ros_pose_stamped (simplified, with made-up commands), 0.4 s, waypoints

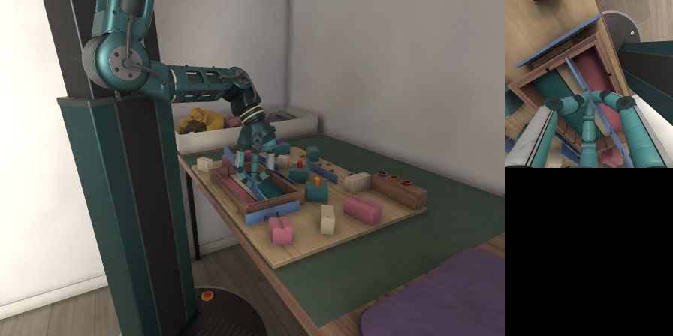R 178 116 70, -8 -3 -100, -100 6 8, 0, tips 0 -6 151, 10 6 152, -5 3 151. Base. Camera 488 -470 374, -44 82 -37, 89 46 -2
pose: {position: {x: 0.1780, y: 0.1156, z: 0.0698}, orientation: {x: 0.685, y: -0.727, z: -0.017, w: 0.039}}
gripper: {position: 0.0000}
thumb: {thumb_x: 0.0000, thumb_y: -0.0063, thumb_z: 0.1507}
index: {index_x: 0.0101, index_y: 0.0058, index_z: 0.1519}
middle: {middle_x: -0.0053, middle_y: 0.0030, middle_z: 0.1512}
base: {forward: 0.0000, left: 0.0000, turn_left: 0.000}

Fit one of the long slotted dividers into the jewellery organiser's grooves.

pose: {position: {x: 0.1791, y: 0.1183, z: 0.0719}, orientation: {x: 0.670, y: -0.741, z: -0.016, w: 0.038}}
gripper: {position: 0.0213}
thumb: {thumb_x: 0.0000, thumb_y: 0.0129, thumb_z: 0.1379}
index: {index_x: -0.0180, index_y: -0.0107, index_z: 0.1304}
middle: {middle_x: 0.0207, middle_y: -0.0114, middle_z: 0.1294}
base: {forward: 0.0003, left: 0.0000, turn_left: 0.001}
